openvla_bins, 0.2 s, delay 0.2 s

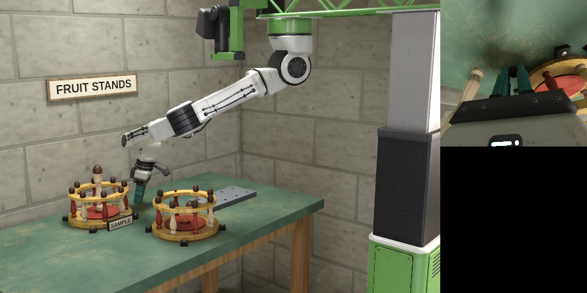R -310 199 1873, -21 95 22, -6 21 -98, 19. Base. Camera 625, -1 -98 -21

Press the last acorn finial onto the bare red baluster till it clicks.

148 111 105 128 128 128 1 128 128 128
